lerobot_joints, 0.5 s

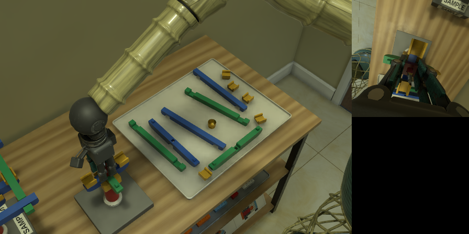R joints 113 -2 50 75 -54 -62 0, 806 176 215, 1 -1 -100, 86 -50 1, 29. Torso joints 705. Base. Camera 420 650 1147, 22 -59 -78, -94 -34 0
{"j1.pos": 113.2, "j2.pos": -1.8, "j3.pos": 50.4, "j4.pos": 75.4, "j5.pos": -53.6, "j6.pos": -61.8, "j7.pos": -0.4, "grip.pos": 26, "t1.pos": 705.1, "forward.pos": 0.0, "left.pos": 0.0, "turn_left.pos": 0.0}

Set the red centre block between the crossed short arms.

{"j1.pos": 113.0, "j2.pos": -2.1, "j3.pos": 50.0, "j4.pos": 75.3, "j5.pos": -53.7, "j6.pos": -61.3, "j7.pos": -0.3, "grip.pos": 18, "t1.pos": 704.8, "forward.pos": 0.1, "left.pos": 0.0, "turn_left.pos": 0.0}
